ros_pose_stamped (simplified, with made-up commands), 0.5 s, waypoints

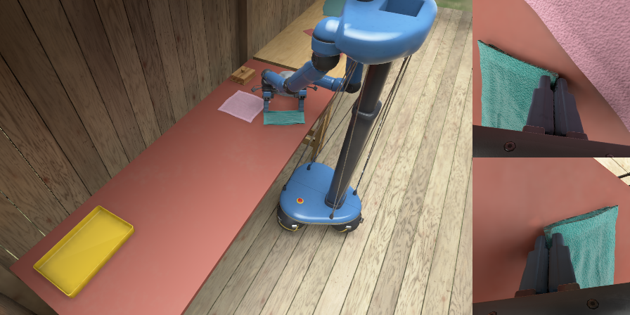R 270 -126 824, -29 47 -84, -45 70 55, 6. L 463 -5 823, -23 44 -87, 47 -73 -49, 6. Base. Camera -254 1407 2055, 39 -57 -73, -84 -54 -3
right_pose: {position: {x: 0.2705, y: -0.1259, z: 0.8237}, orientation: {x: 0.267, y: -0.920, z: -0.276, w: 0.078}}
right_gripper: {position: 0.0056}
left_pose: {position: {x: 0.4626, y: -0.0051, z: 0.8232}, orientation: {x: -0.930, y: -0.267, z: 0.050, w: 0.249}}
left_gripper: {position: 0.0057}
base: {forward: 0.0000, left: 0.0000, turn_left: 0.000}

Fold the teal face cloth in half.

right_pose: {position: {x: 0.2717, y: -0.1282, z: 0.8216}, orientation: {x: 0.265, y: -0.920, z: -0.277, w: 0.081}}
right_gripper: {position: 0.0075}
left_pose: {position: {x: 0.4637, y: -0.0064, z: 0.8219}, orientation: {x: -0.928, y: -0.267, z: 0.056, w: 0.252}}
left_gripper: {position: 0.0072}
base: {forward: -0.0002, left: -0.0002, turn_left: 0.000}
